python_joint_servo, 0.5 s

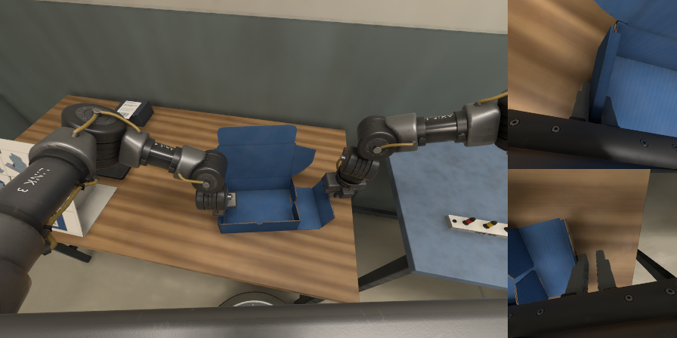R joints 88 38 -120 110 -57 -19 -23, 477 -274 66, 14 0 -99, 2 -100 0, 13. L joints 77 10 -117 103 -66 -41 5, 474 97 22, 38 1 -93, 3 -100 0, 9. Torso joints 789. Base. Head -2 53. Camera 122 -3 696, 60 -2 -80, -3 -100 0
right.servo_j([1.532, 0.657, -2.100, 1.916, -1.000, -0.338, -0.399])
right.gripper.move(0.013)
left.servo_j([1.342, 0.175, -2.049, 1.805, -1.147, -0.719, 0.089])
left.gripper.move(0.009)
torso.move(0.789)
base.move(0.000, 0.000, 0.000)
head.move(-0.028, 0.933)

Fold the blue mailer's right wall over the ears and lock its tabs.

right.servo_j([1.545, 0.642, -2.110, 1.996, -0.990, -0.457, -0.328])
right.gripper.move(0.053)
left.servo_j([1.324, 0.168, -2.071, 1.803, -1.136, -0.786, 0.099])
left.gripper.move(0.008)
